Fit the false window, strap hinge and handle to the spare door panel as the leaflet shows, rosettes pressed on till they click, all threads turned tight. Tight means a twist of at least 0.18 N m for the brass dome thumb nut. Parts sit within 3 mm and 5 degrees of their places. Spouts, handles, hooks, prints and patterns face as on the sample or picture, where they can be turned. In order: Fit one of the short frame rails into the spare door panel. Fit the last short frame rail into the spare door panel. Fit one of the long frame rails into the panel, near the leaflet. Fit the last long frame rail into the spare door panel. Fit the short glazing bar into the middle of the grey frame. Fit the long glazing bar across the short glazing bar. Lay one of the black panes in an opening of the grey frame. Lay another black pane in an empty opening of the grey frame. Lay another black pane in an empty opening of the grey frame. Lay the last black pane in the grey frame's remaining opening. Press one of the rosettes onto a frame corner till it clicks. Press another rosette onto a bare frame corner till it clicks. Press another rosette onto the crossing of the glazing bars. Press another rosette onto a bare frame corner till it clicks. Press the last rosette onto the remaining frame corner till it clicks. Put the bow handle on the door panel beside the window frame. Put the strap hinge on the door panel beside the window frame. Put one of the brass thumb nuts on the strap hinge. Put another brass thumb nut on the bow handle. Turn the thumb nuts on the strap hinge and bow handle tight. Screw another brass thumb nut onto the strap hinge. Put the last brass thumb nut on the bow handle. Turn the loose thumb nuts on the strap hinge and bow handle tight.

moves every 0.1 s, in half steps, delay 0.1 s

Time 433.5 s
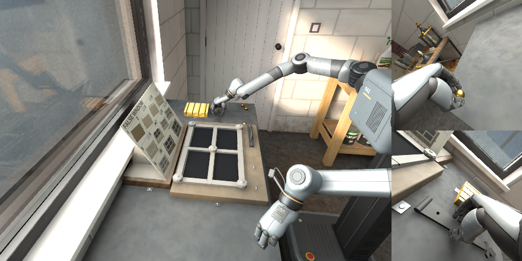C535 R534683565498600500401498514026t516524624i525567625m506566625r487541559e642599554 L552666345500600500574500567018t517472624i525437625m506439625r486457556e645578326

R504444477
R510446450r500501499
R514454427
R518464408
R517474400
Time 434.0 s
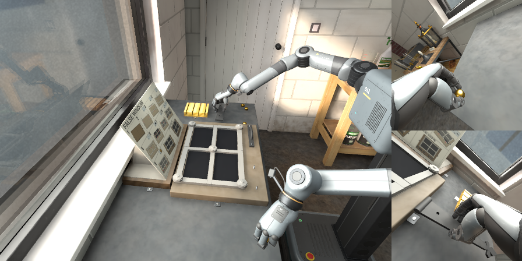C535 R537670553497600501401497514026t516524624i525567625m506566625r487542557e646590557 L552666345500600500574500567018t517472624i525437625m506439625r486457556e645578326

R519480398e497484497
R519484398
R520484397
R521488398
R520490397
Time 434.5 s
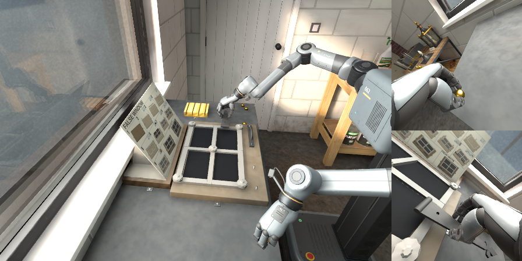C535 R542665524497600501401497514026t516524624i525567625m506566625r487542557e645588556 L552666345500600500574500567018t517472624i525437625m506439625r486457556e645578326

R520494397e473498479
R520496397 Lt500490497i500507498
R519496398500498497500
R520496397
R520494397e461500460
